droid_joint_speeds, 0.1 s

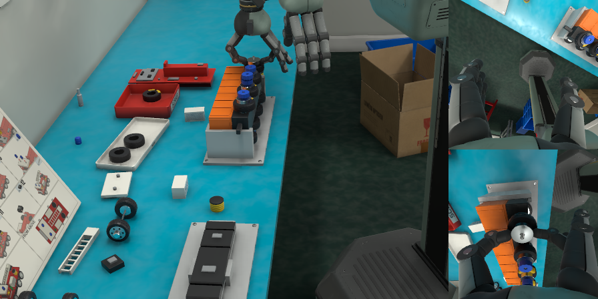R joints 118 38 -121 131 -67 8 20, 403 -173 131, 1 0 -100, -93 37 0, 32, tips 0 -27 128, 23 88 141, 0 22 130, -23 79 144. L joints -27 137 50 124 -74 39 -109, 420 243 318, 0 0 -100, 0 -100 0, 126, tips 0 76 145, 23 -74 147, 0 -74 147, -23 -74 147. Torso joints 689. Base. Camera 826 1428 808, -17 -86 -49, -97 24 -7

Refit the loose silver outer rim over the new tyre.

[0.12, 0.03, 0.08, 0.04, -0.07, 0.15, 0.03, 0.66, 0.000, -0.029, 0.005, 0.000, 0.032, -0.024, 0.000, 0.037, 0.005, 0.000, 0.062, -0.031, 0.01, 0.00, 0.00, 0.01, 0.00, 0.00, 0.01, 0.00, 0.000, 0.000, 0.000, 0.000, 0.000, 0.000, 0.000, 0.000, 0.000, 0.000, 0.000, 0.000, 0.000, 0.000, 0.000, 0.00]
